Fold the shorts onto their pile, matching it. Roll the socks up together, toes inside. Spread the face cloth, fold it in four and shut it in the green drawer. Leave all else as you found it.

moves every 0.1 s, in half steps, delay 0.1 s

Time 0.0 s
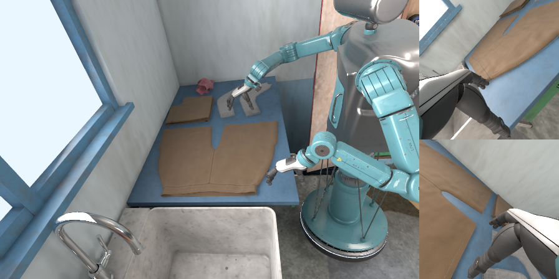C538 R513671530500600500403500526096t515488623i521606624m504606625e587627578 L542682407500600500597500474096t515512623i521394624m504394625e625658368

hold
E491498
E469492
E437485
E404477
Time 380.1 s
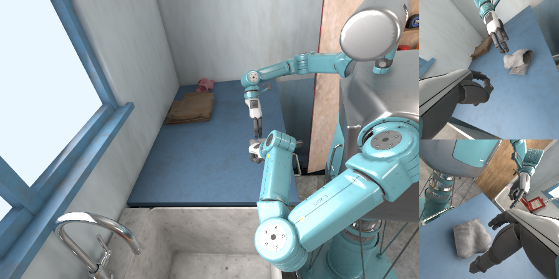C538 R528671480500600500493500400090t515494624i521599625m505600625e592624530 L520667416496600506553507416000t533422595i529390621m505460564e518634322

hold
R506502501497506500500t500503500i500496500m500496500 L499500496
R511502502494512502500t500508500i500491500m500491500 L498498494
R516502501492514503500t500512500i500487500m500487500 L497498492
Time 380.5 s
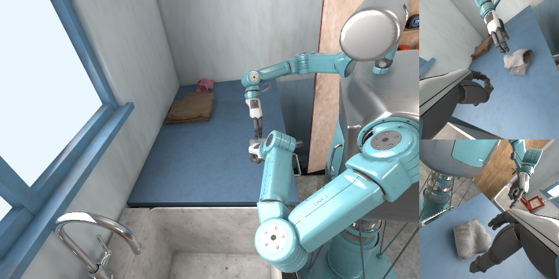C538 R528671480500600499490499400087t515496625i521597625m505598625e593624530 L520667416496600506553507416000t533422595i529390621m505460564e518633322

R517502500492516503500t500511500i500488500m500487500 L497498492498502501500
R517502500491518504500t500511500i500488500m500488500 L497498490
R517502500490518503500t500510500i500495500m500495500 L496496488500502500500
R517504500490518503500t500503500i500495500m499495500 L496496488
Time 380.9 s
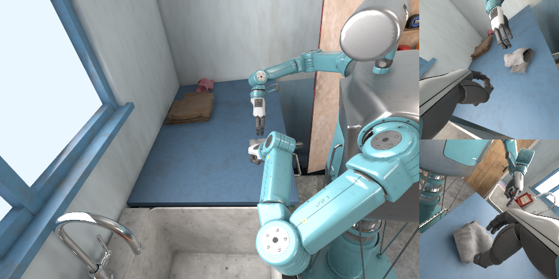C538 R532671480496600493478492403058t515509625i521582625m505583625e601624532 L519666414496600506553507415000t533422595i529390621m505460564e518632320

R514506499491520504500t500503500m499496500 L496498488
R514508499489520505500t500499500i500499500m499500500 L496498488500502500500
R516508501488520504500t500510499i500493500m500498500 L496496488
R516508501488522504500t500501500i500499500 L495496486500502500500
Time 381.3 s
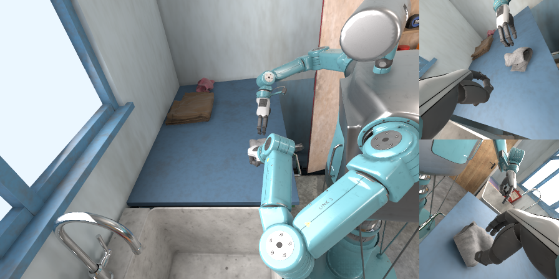C538 R535673480492599486464484408052t515513625i521579625m504580625e610623534 L518665411496600506551507415000t533422595i529390621m505460564e520631316

R513510501488522504500t500507499i500495499m501497500 L495496486
R510510500488522504500t500498500i500503500m500499500 L495496486499502498500
R508510501490522503500 L495496486
R507512500491522504500 L494496485500502500500
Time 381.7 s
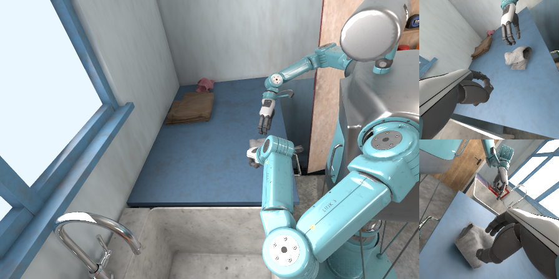C538 R537675480486597479450475417045t515517624i521576625m504578625e618622535 L517664408497600506550507414000t533422595i529390621m505460564e521629313

R506512501491520504500 L495498484
R503514500492512503500 L497498485500502500500
R500516500 L495496486500502500500
R500518500 L495496486500502500500
